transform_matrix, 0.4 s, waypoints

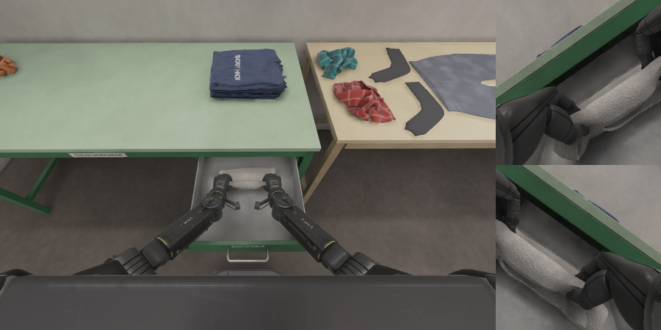R 515 -74 657, 40 17 -90, 91 0 41, 6, tips 15 25 105, 18 44 106, 3 43 106, -11 40 103, -24 40 92. L 513 77 657, 40 -17 -90, -92 0 -40, 6, tips 13 -27 104, 18 -46 106, 2 -45 105, -10 -40 102, -23 -40 92. Base. Head 0 57. Camera 123 0 1411, 54 0 -84, 0 -100 0
right matrix: -0.072 0.913 0.401 0.515 0.986 0.004 0.168 -0.074 0.152 0.407 -0.901 0.657; gripper: 0.006; thumb: 0.015 0.025 0.105; index: 0.018 0.044 0.106; middle: 0.003 0.043 0.106; ring: -0.011 0.040 0.103; little: -0.024 0.040 0.092
left matrix: -0.068 -0.915 0.397 0.513 -0.985 -0.002 -0.174 0.077 0.160 -0.403 -0.901 0.657; gripper: 0.006; thumb: 0.013 -0.027 0.104; index: 0.018 -0.046 0.106; middle: 0.002 -0.045 0.105; ring: -0.010 -0.040 0.102; little: -0.023 -0.040 0.092
base: 0.000 0.000 0.000
head: 0.000 0.999

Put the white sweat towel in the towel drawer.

right matrix: -0.067 0.923 0.378 0.494 0.986 0.003 0.169 -0.074 0.155 0.384 -0.910 0.675; gripper: 0.000; thumb: 0.019 0.066 0.082; index: 0.015 0.021 0.094; middle: 0.005 0.030 0.099; ring: -0.011 0.039 0.102; little: -0.023 0.040 0.092
left matrix: -0.063 -0.926 0.372 0.493 -0.985 -0.003 -0.174 0.077 0.162 -0.378 -0.912 0.675; gripper: 0.000; thumb: 0.019 -0.067 0.082; index: 0.016 -0.022 0.094; middle: 0.004 -0.033 0.099; ring: -0.009 -0.035 0.100
